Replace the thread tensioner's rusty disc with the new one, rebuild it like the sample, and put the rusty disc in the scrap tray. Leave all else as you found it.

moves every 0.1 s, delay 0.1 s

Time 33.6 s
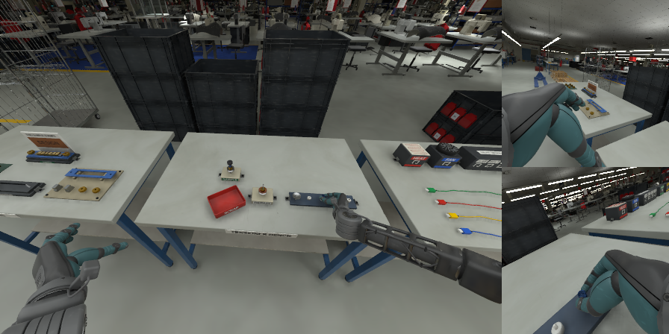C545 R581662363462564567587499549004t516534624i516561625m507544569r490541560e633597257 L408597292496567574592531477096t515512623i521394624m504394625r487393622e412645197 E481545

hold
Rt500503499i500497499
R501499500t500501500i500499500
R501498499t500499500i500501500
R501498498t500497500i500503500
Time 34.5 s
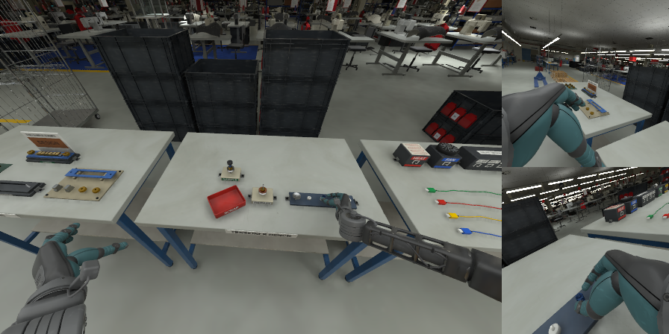C545 R583659360463564567587500549012t516528625i516566626m507544570r490541562e635594256 L408597292496567574592531477096t515512623i521394624m504394625r487393622e412645197 E481545

R504492492m499500502r500500503
R501497497m499500502
Rm500501502
R500500500
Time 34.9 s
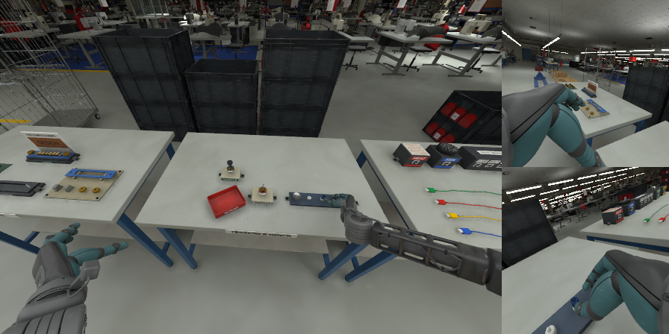C545 R584656357463564567587500549013t515527625i515567626m506543573r490540566e637588254 L408597292496567574592531477096t515512623i521394624m504394625r487393622e412645197 E481545

hold
hold
Rt500499500i500502500
Rt499491502i499511502
Rt499477502i499525502
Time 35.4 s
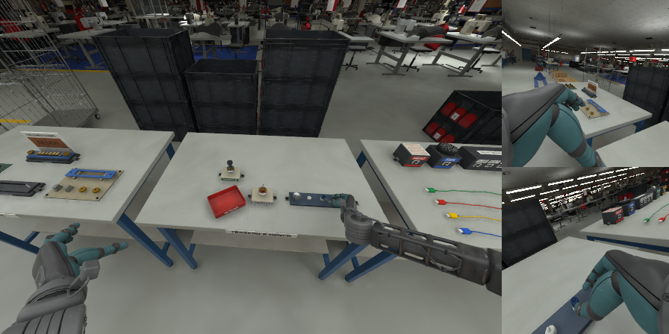C545 R584656357463564567587500549015t515526625i515568626m507544574r490540566e637588254 L408597292496567574592531477096t515512623i521394624m504394625r487393622e412645197 E481545

Rt500468499i500532498
Rt501472497i501525496
hold
Rt500493498
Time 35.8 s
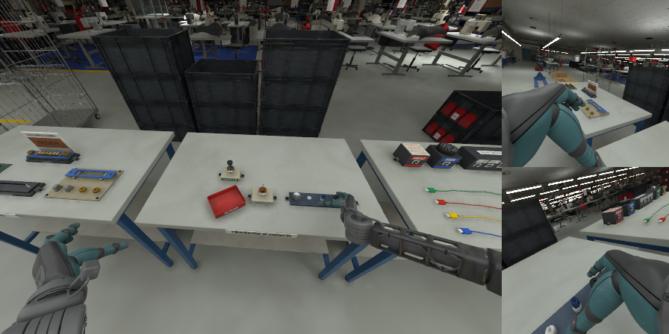C545 R584656357463564567587500549067t515492624i515603625m507544574r490540566e637588254 L408597292496567574592531477096t515512623i521394624m504394625r487393622e412645197 E481545

hold
hold
R493498502499496498500t500515501i500489501
R484497504498492495500t500516500
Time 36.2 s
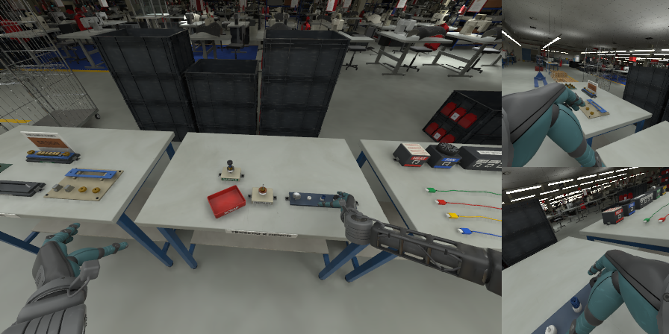C545 R584656357462564567587499550070t515489623i515604624m507544574r490540566e637588254 L408597292496567574592531477096t515512623i521394624m504394625r487393622e412645197 E481545

R477496505497489492500t500513498i500487499
R473495505496487491500t500508492i500487488
R471494506495486490500t501511485i501486483
R469494507495485489500t501509486i501490486
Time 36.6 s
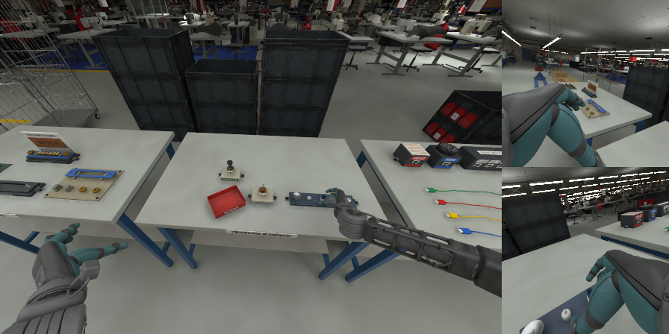C545 R574654359460572556576493564040t515508619i515583618m507544574r490540566e636591256 L408597292496567574592531477096t515512623i521394624m504394625r487393622e412645197 E481545

R469494507496485489500t501511491i501490494
R469495506496485490500t501510496i501490499e490507513
R469495506495485490500t501509498i501495499e488507515
R468494507495484489500t500502499i500496500
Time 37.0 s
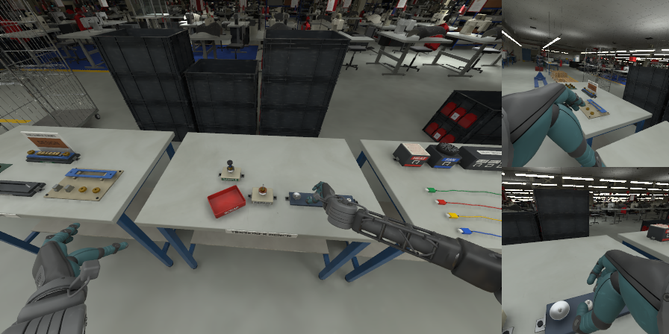C545 R560652361461582542558487580020t517522607i517570608m507544574r490540566e632596261 L408597292496567574592531477096t515512623i521394624m504394625r487393622e412645197 E481545

R468494507495484489500i500498500
R468494506496485489500t500499500
R469495506496485490500t500503500
R469495506495485490500t500501500i500498500
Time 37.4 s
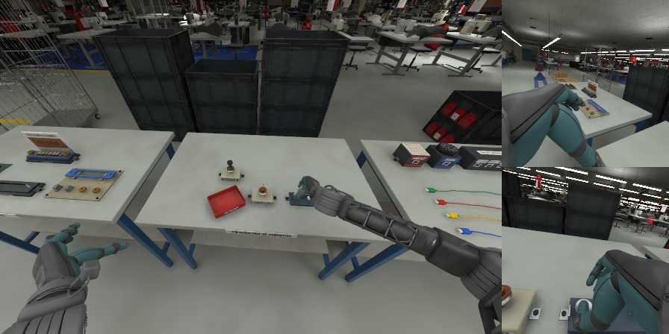C545 R546650364467590528536485592018t517523606i517568608m507544574r490540566e625600268 L408598292496567574592531477096t515512623i521394624m504394625r487393622e412645196 E481545

R468495507495485489500t500501499i500497499m500500498r500500498
R467494507496485489500t500501500i500499500m499500500r499500500
R467495506496485490500t501502500i500501500r500500501
R468495506495485490500m500500501
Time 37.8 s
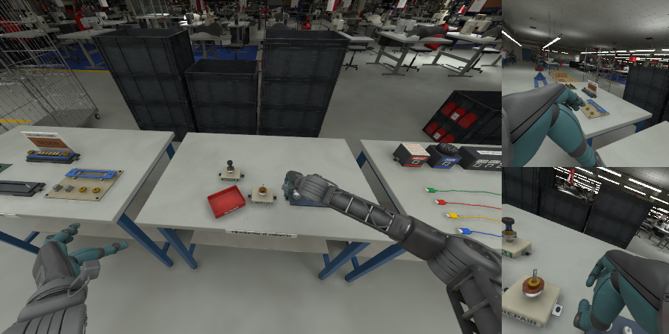C545 R533648366477596515512487598014t517526606i517566608m506544574r490540565e615603276 L408598292496567574592531477096t515512623i521394624m504394625r487393622e412645196 E481545

R468495506495484489500
R468495506496484489500e470496521
R469496506496485489500e470493520
R471500505496486490500
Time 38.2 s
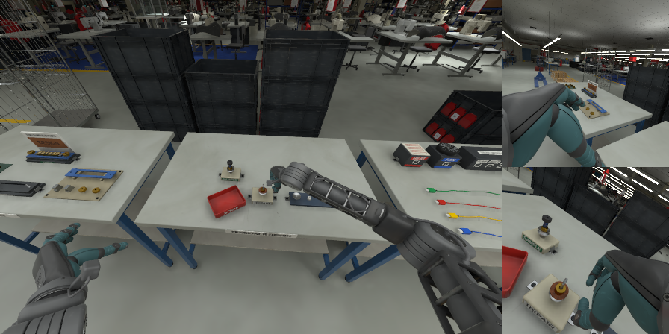C545 R520646369491599505488494599014t517527606i517567608m506544574r490540566e603603286 L408597292496567574592531477096t515512623i521394624m504394625r487393622e412645196 E481545

R477511504497490493500
R485523502498494496500
R493527500
R498524500
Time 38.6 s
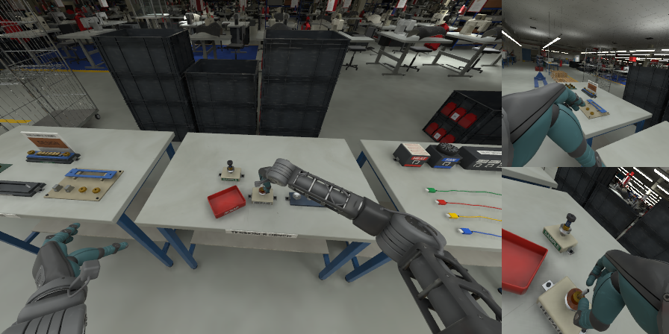C545 R511652370500600499474501597014t518527606i517567608m506544574r490540566e592603291 L408597292496567574592531477096t515512623i521394624m504394625r487393622e412645197 E481545

R501514501
hold
R500500500
hold
Rt500505500i500495500
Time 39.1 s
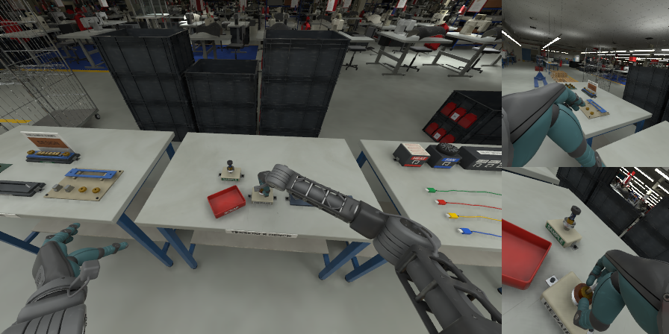C545 R511657370500600500474500597014t518527606i517567608m506544574r490540566e590606290 L408597292496567574592531477096t515512623i521394624m504394625r487393622e412645197 E481545

hold
R500501500i501495500
Rt500499500i500499500
Rt500499499i500498499m500500499r500500498
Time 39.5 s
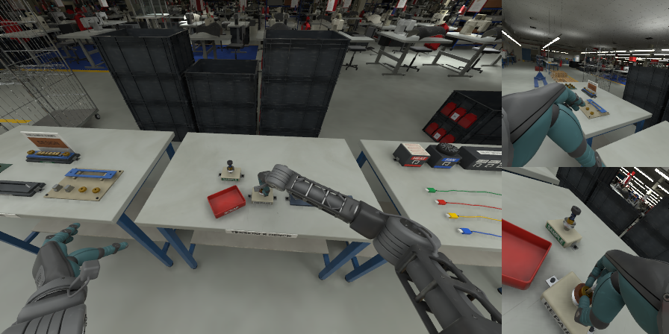C545 R511657370500600500474500597008t517530606i518563608m506544574r490540566e590606290 L408597292496567574592531477096t515512623i521394624m504394625r487393622e412645197 E481545

Rt500500499m500500497r500500497
Rt500502499i500497499r500500497
Rm500500497r500500497
Rm500500497
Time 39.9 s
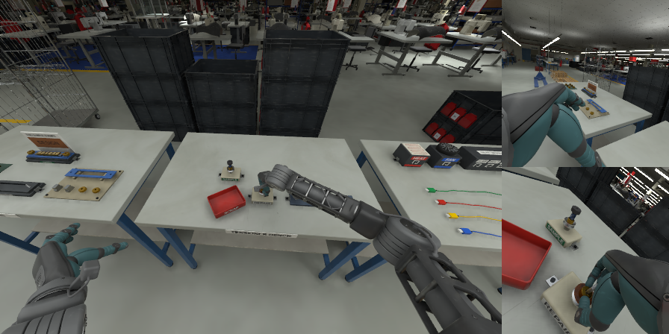C545 R511657370500600500474500597008t517530606i518562608m506544571r490540563e590606290 L408597292496567574592531477096t515512623i521394624m504394625r487393622e412645197 E481545

Rr500501498
Rt500501500
R500499500
R500494500
R500487500
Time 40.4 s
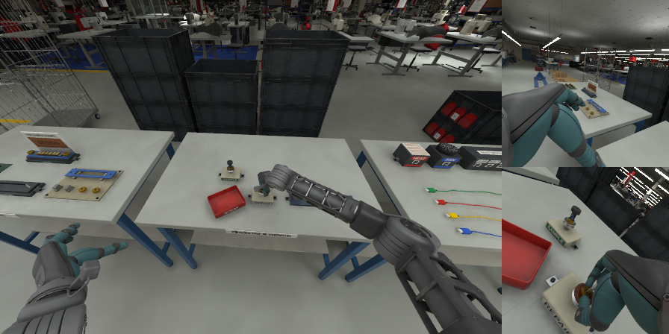C545 R511657370500600500474500597008t518531606i518562608m506544569r490541561e590606290 L408597292496567574592531477096t515512623i521394624m504394625r487393622e412645197 E481545

R500480500
R500477500
R500474501
R501472500500499500500
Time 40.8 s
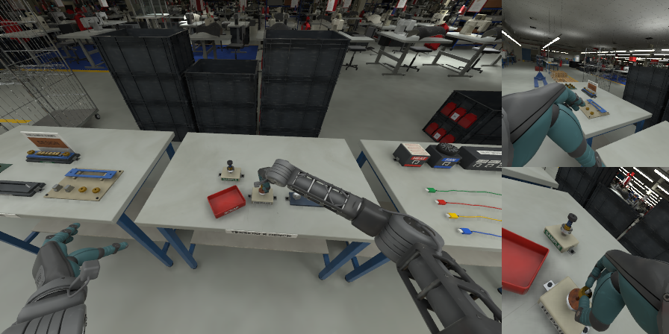C545 R511650370500600500474500597008t518530606i518562608m506544569r490541561e591603291 L408597292496567574592531477096t515512623i521394624m504394625r487393622e412645197 E481545

R506476499
R514484499e513490499
R527498498
R540509498
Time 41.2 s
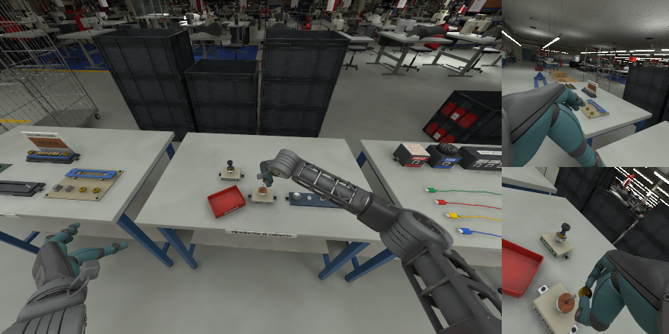C545 R514640370500600500473500596008t518530606i518562608m506544569r490541561e594599291 L408597292496567574592531477096t515512623i521394624m504394625r487393622e412645197 E481545

R547514496
R550515496
R552515497
R552516497
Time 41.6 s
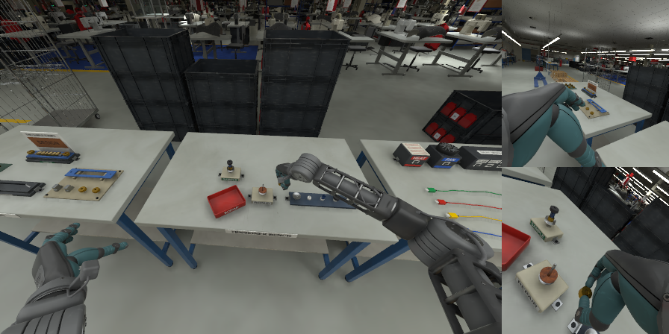C545 R533645368500600500474500596008t518530606i518562608m506544569r490541561e608598284 L408597292496567574592531477096t515512623i521394624m504394625r487393622e412645197 E481545

R552516496e531488478
R551516496
R546516497
R537518498
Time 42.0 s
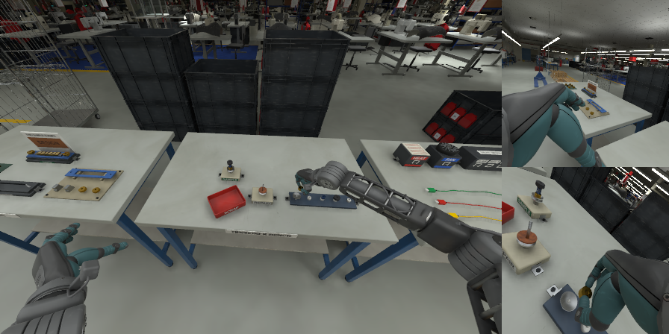C545 R555652367500600500474500596008t518530606i518562608m506544569r490541561e622594274 L408597292496567574592531477096t515512623i521394624m504394625r487393622e412645197 E481545

R522520499
R508520499
R501513500
R500505500
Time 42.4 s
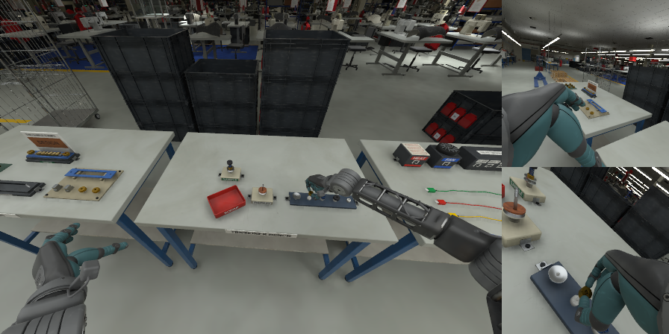C545 R566660366499600500474500596008t518530606i518562608m506544569r490541561e626594270 L408597292496567574592531477096t515512623i521394624m504394625r487393622e412645197 E481545

hold
hold
R500501500
R500503500
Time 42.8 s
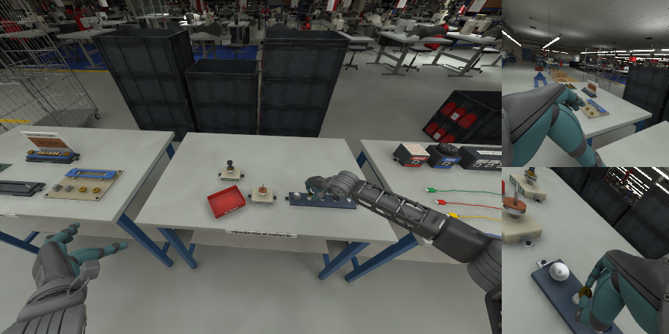C545 R566661366500600500474500596008t518530606i518562608m506544569r490541561e626594270 L408597292496567574592531477096t515512623i521394624m504394625r487393622e412645197 E481545

R501504500
R500505500
R500506500
R500506500
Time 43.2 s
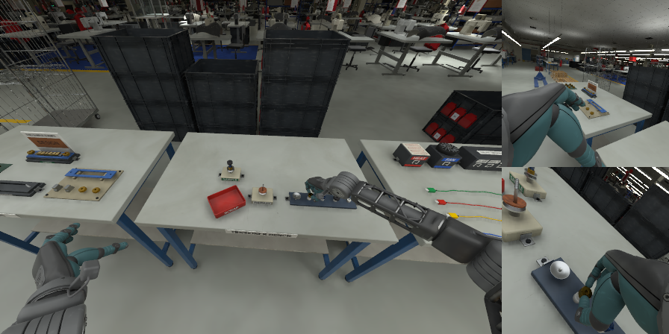C545 R566663366500600500474500596008t518530606i518562608m506544569r490541561e625595270 L408597292496567574592531477096t515512623i521394624m504394625r487393622e412645197 E481545

R500505500
R500503500
hold
hold
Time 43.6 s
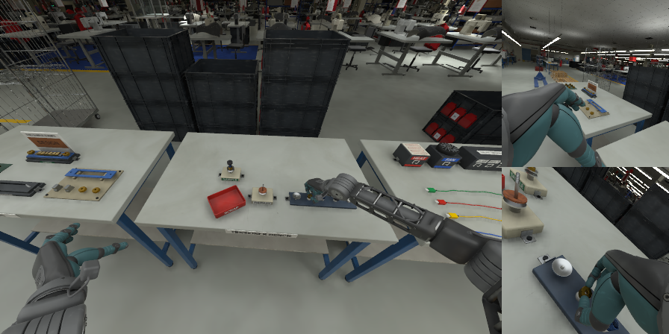C545 R566665366500600500474500596008t518530606i518562608m506544569r490541561e625595270 L408597292496567574592531477096t515512623i521394624m504394625r487393622e412645197 E481545

Ri500498499
Ri500499500
R500498500t500499500i500501500
R500497500t500496500i500503500
R500492500t499494500i499505500
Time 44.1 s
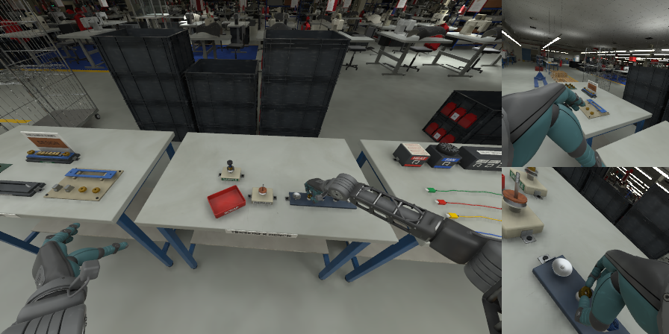C545 R566665366500600500474500596008t518530606i518563608m506544569r490541561e625595270 L408597292496567574592531477096t515512623i521394624m504394625r487393622e412645197 E481545

R500488500t498485504i498516501m500500503r500499502
R500482500t498488502m500500504r500499504
R500480500m500500504r500499504
R500486500r500500503
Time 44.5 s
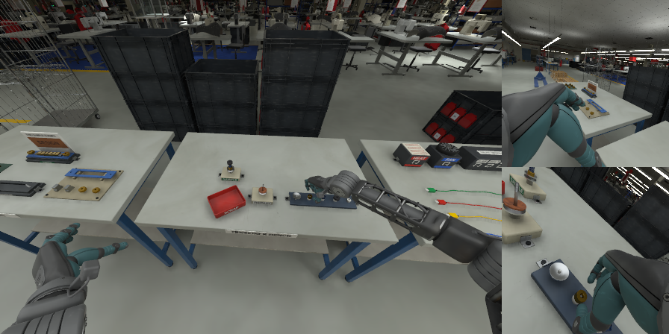C545 R566660366500600500474500596029t516517609i516577609m506544571r490541563e626594270 L408597292496567574592531477096t515512623i521394624m504394625r487393622e412645197 E481545

Rm500500502
hold
hold
Rt500499501i499501502
Rt501495507i499506509
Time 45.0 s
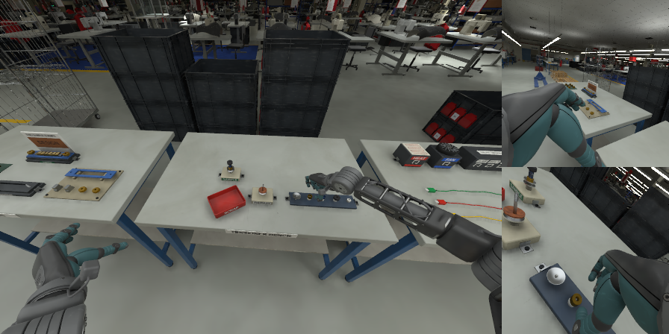C545 R566656366500600500474500596032t515515608i516580609m506544574r490541566e626592270 L408597292496567574592531477096t515512623i521394624m504394625r487393622e412645197 E481545

Rt504487513i499516514
Rt500479513i500520511
Rt498481507i501514505
Rt498488502i501507501
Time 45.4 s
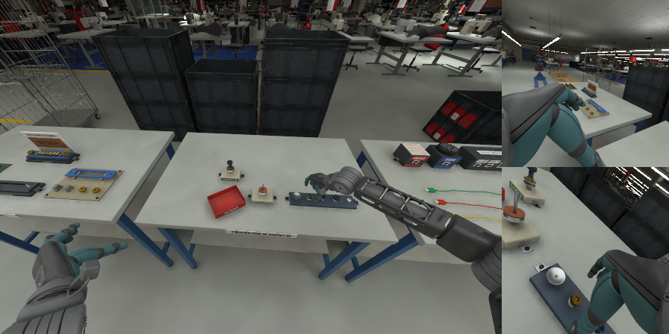C545 R566656366500600500474500596061t517497623i514600624m506544574r490541566e626593270 L408597292496567574592531477096t515512623i521394624m504394625r487393622e412645197 E481545

Rt499495500i501504500
Rt499497499
hold
R494499501t500514501i500489501
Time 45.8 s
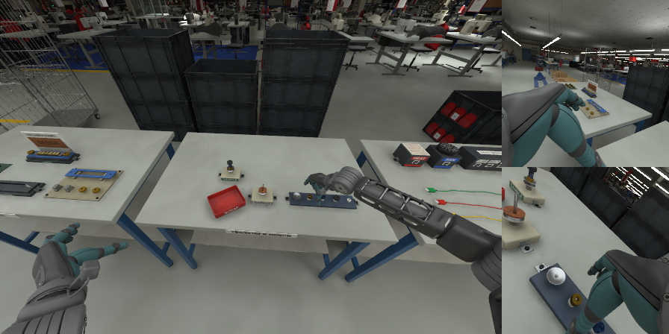C545 R566656366500600500474500596072t515488623i516604624m506544574r490541566e626593270 L408597292496567574592531477096t515512623i521394624m504394625r487393622e412645197 E481545

R482496502500500501500t500515502i499488501
R469493503500500502500t500512500i499487500
R460492503499500503500t500509500i500489500e483506516
R455491504499500503500t500511500i500488500e479508518
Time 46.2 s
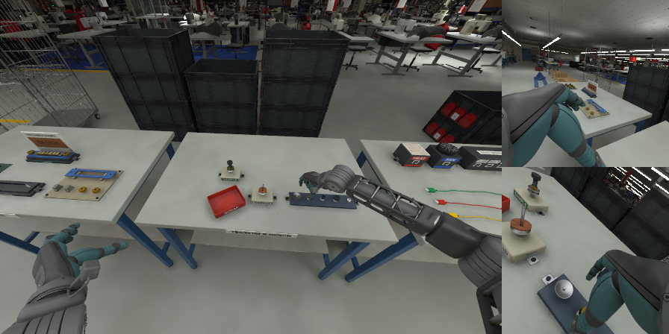C545 R557654366497600499474500596049t515503625i515590625m506544574r490541566e623595272 L408597292496567574592531477096t515512623i521394624m504394625r487393622e412645197 E481545

R452490504499500503500t500503500i500497500e475510519
R450490504499501504500t500504500i500497500m500500497r500500498
R450490504499501504500t500503500i500497500m499500500r500500501
R451489504499500503500t500503500i500497500m500500501r500500501
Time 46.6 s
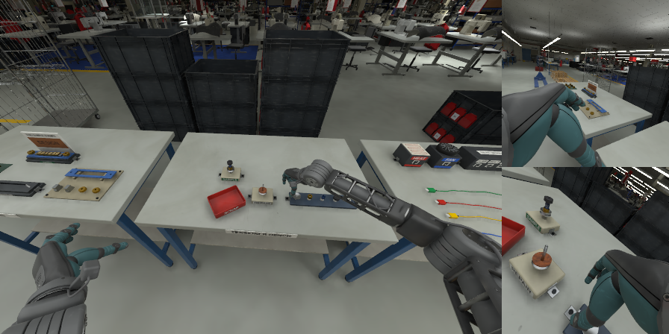C545 R535650368492600498474500597038t515510625i515582625m506544573r490541565e613599281 L408597292496567574592531477096t515512623i521394624m504394625r487393622e412645197 E481545

R451490504500500503500t500503500
R455496503500500503500i500496500m500500499r500500499
R465509502499500503500i500499500m500499500r500499500
R477518501i500501500m500499500
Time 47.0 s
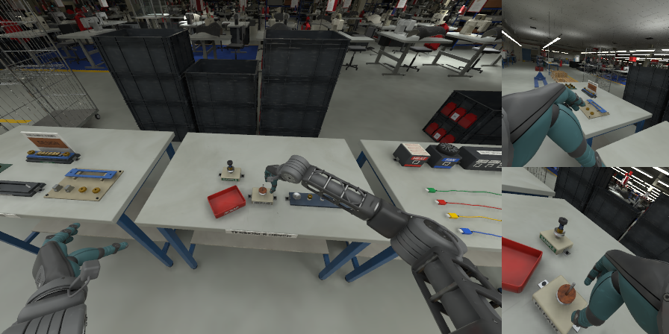C545 R515648370488599497474500597032t515514625i515578625m506544574r490540566e599602288 L408597292496567574592531477096t515512623i521394624m504394625r487393622e412645197 E481545

R489522500i500502500m500500501r500500501
R496516499
R500508499
hold
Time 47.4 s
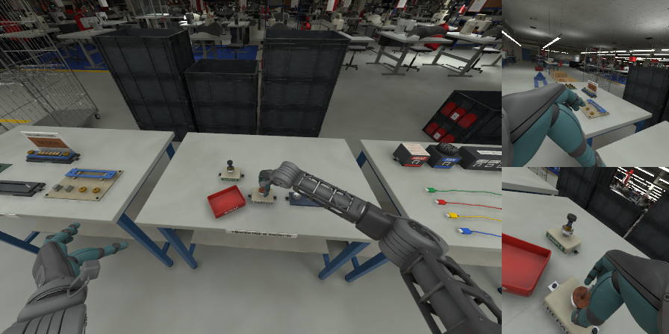C545 R511655370487599496474500597032t515514625i515579625m506543575r490540566e594606289 L408597292496567574592531477096t515512623i521394624m504394625r487393622e412645197 E481545

hold
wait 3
R501499501
hold
R500500501
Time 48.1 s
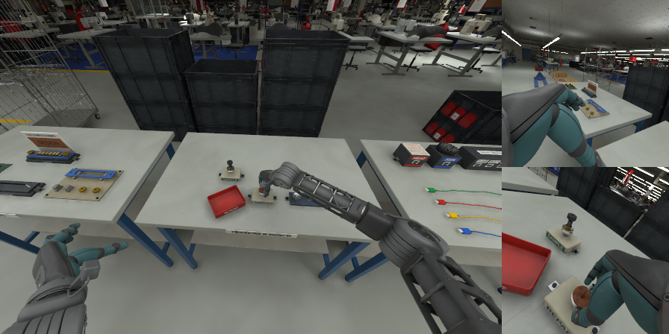C545 R511655370487599496474500597032t515514625i515579625m506543575r490540567e594606289 L408597292496567574592531477096t515512623i521394624m504394625r487393622e412645197 E481545

hold
hold
R500500499t500506500i500494500
Rt500502500i500498500r500500499
R500500499t500504500i500497500m500500498r500500498
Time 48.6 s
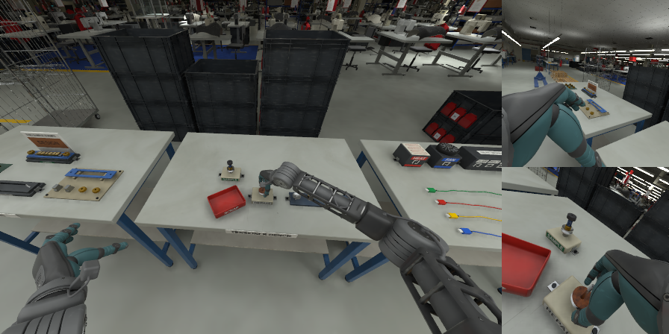C545 R511655370487599496474500597030t515515625i515578626m506543575r490540567e594606289 L408597292496567574592531477096t515512623i521394624m504394625r487393622e412645197 E481545

Rt500505500i500494500m500500499r499500500
Ri500494500r500500501
Rt500505500i500494500m500500501r500500501
Rt500502499i500497499
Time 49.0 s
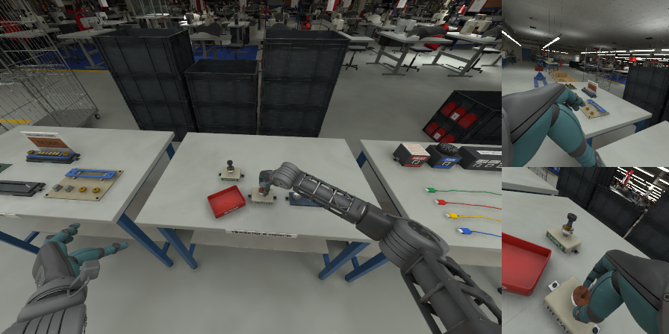C545 R511655370487599496474500597022t515521625i515572626m506543573r490540566e594606289 L408597292496567574592531477096t515512623i521394624m504394625r487393622e412645197 E481545

Rt500503499i500497499m500500499r500500498
Rt500504499i500496499m500500498r500500497
Rm500500497
R500499500
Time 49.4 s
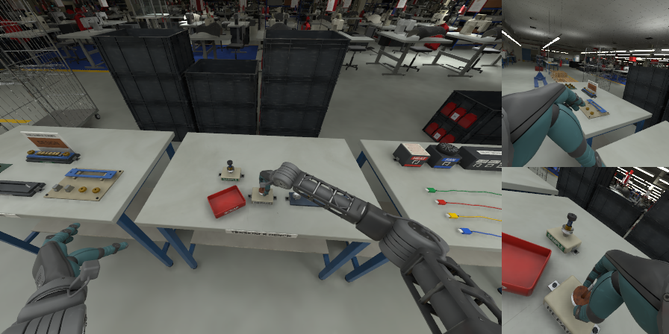C545 R511655370487599496474500597020t515522624i515571625m506543573r490540564e594606289 L408597292496567574592531477096t515512623i521394624m504394625r487393622e412645197 E481545

R500493500r500501499e502494502
R500486500
R500480500
R500477500
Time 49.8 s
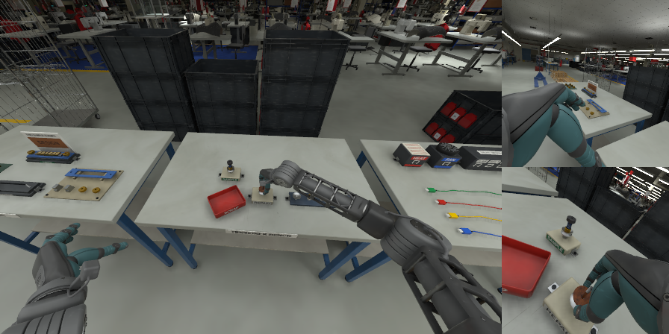C545 R511652370487599496474500597020t515522624i515571625m506543571r490541563e595604289 L408597292496567574592531477096t515512623i521394624m504394625r487393622e412645197 E481545

R500473500
R499471500
R494475499500499500500
R486484497500498500500
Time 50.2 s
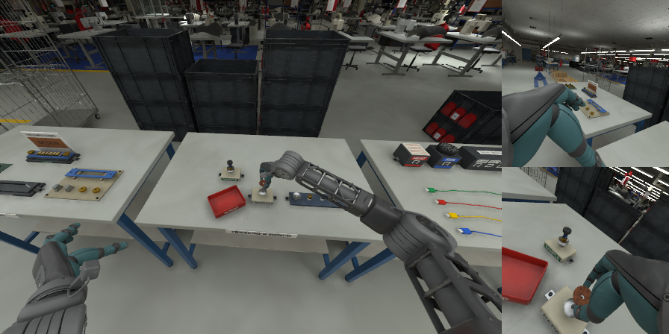C545 R511641370487599497474500597020t515522624i515571625m506543571r490541563e595601290 L408597292496567574592531477096t515512623i521394624m504394625r487393622e412645197 E481545

R473497495500497500500
R462508493500496500500
R453513491500495500500e468505508
R450514491500495500500e464504507
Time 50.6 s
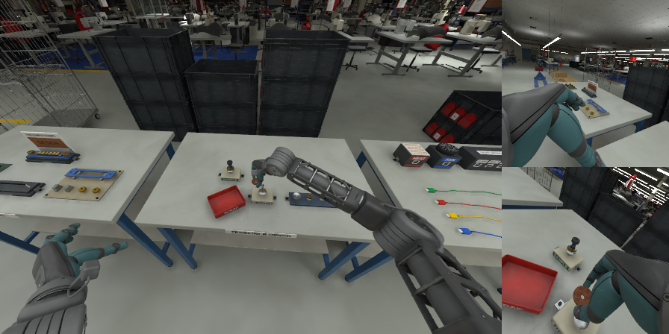C545 R500639368487599496470500595020t515522624i515571625m506543571r490541563e588601293 L408597292496567574592531477096t515512623i521394624m504394625r487393622e412645197 E481545

R449514492500495500500e462504505
R450514491500494500500
R455516492500495500500
R464517494500496500500
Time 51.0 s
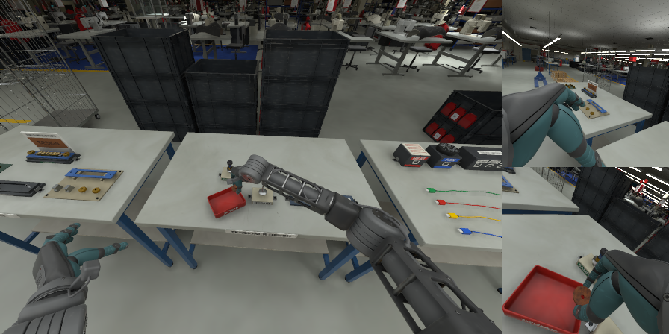C545 R478645364488599495462500593020t515522624i515571625m506543571r490541563e572603296 L408598292496567574592531477096t515512623i521394624m504394625r487393622e412645196 E481545

R479519496
R492520498
R499513500
R500504500501500501500
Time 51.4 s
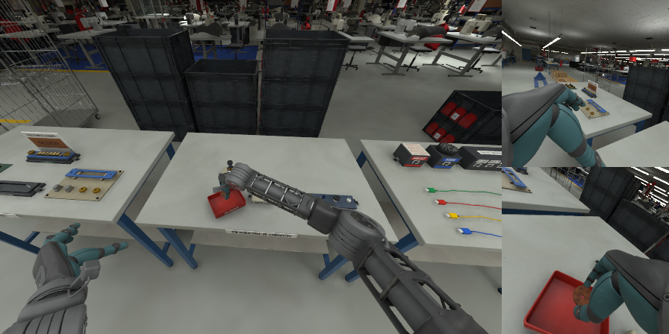C545 R468653362488599494459501591020t515522624i515571625m506543571r490541563e562606295 L408598292496567574592531477096t515512623i521394624m504394625r487393622e412645196 E481545

hold
hold
R501510500
R502520501
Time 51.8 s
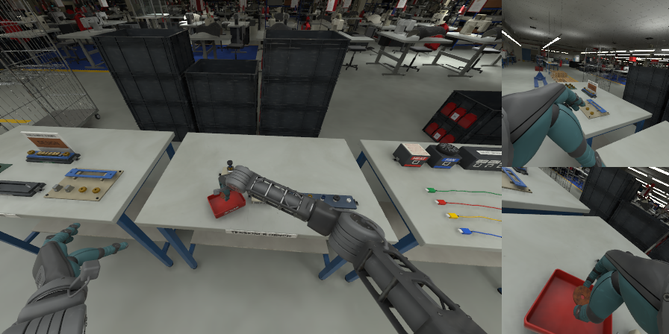C545 R468654362487599495459499591020t515522624i515571625m506543571r490541563e563607294 L408598292496567574592531477096t515512623i521394624m504394625r487393622e412645196 E481545

R503524500499500500500
R502522500
R502517500
R501513500
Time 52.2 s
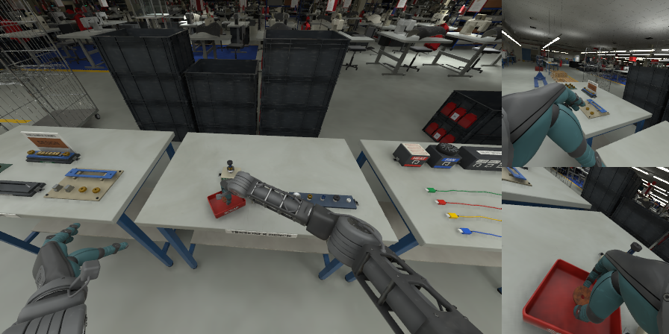C545 R469663363487599494459500591020t515522624i515571625m506543571r490541563e562610293 L408598292496567574592531477096t515512623i521394624m504394625r487393622e412645196 E481545

R501507501
hold
hold
hold
